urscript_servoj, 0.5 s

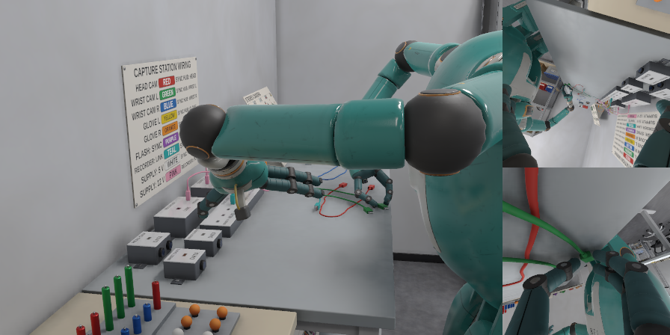R joints 68 92 -106 106 -37 60 -25, 218 -324 819, -41 63 -66, -91 -34 23, 17, tips 0 -17 145, 12 18 147, -12 17 147. L joints 50 84 -40 91 -43 82 24, 411 301 999, -13 -73 -67, 96 6 -26, 126, tips 0 101 126, 12 -102 129, -12 -102 128. Torso joints 478. Base. Camera 209 1140 1275, 24 -94 -24, -97 -24 -3
servoj([1.1843, 1.5983, -1.8415, 1.8472, -0.6379, 1.0480, -0.4338]) # right
rq_move(220) # right
set_thumb([0.000, -0.017, 0.145]) # right
set_index([0.012, 0.018, 0.147]) # right
set_middle([-0.012, 0.017, 0.147]) # right
servoj([0.8665, 1.4679, -0.7038, 1.5916, -0.7515, 1.4333, 0.4148]) # left
rq_move(0) # left
set_thumb([0.000, 0.101, 0.126]) # left
set_index([0.012, -0.102, 0.129]) # left
set_middle([-0.012, -0.102, 0.128]) # left
set_torso([0.478])
set_base([0.000, 0.000, 0.0000])

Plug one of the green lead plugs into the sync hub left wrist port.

servoj([1.1807, 1.5905, -1.8493, 1.8452, -0.6497, 1.0410, -0.4235]) # right
rq_move(234) # right
set_thumb([0.000, -0.016, 0.145]) # right
set_index([0.012, 0.015, 0.146]) # right
set_middle([-0.012, 0.008, 0.147]) # right
servoj([0.8695, 1.4705, -0.7018, 1.5954, -0.7511, 1.4323, 0.4182]) # left
set_thumb([0.000, 0.103, 0.125]) # left
set_base([0.000, 0.000, -0.0001])
